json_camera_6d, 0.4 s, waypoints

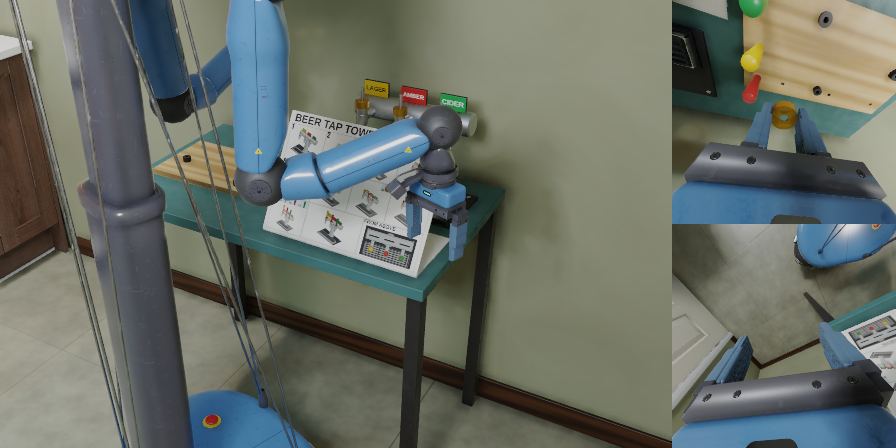R 180 31 1403, 2 86 50, -64 -37 67, 94. L -180 -291 2043, 12 70 70, -90 -22 37, 34. Base. Camera 969, -1 -86 -50
{"right": {"position": [0.180, 0.031, 1.403], "rotation": [-0.764, 0.340, -0.548, -0.645, -0.370, 0.669], "gripper": 0.094}, "left": {"position": [-0.180, -0.291, 2.043], "rotation": [-0.417, 0.675, -0.609, -0.901, -0.221, 0.373], "gripper": 0.034}, "base": [0.000, 0.000, 0.000]}

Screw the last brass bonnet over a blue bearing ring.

{"right": {"position": [0.180, 0.031, 1.403], "rotation": [-0.764, 0.341, -0.548, -0.645, -0.371, 0.668], "gripper": 0.094}, "left": {"position": [-0.061, -0.345, 1.982], "rotation": [-0.373, 0.767, -0.522, -0.913, -0.205, 0.352], "gripper": 0.025}, "base": [0.000, 0.000, 0.000]}
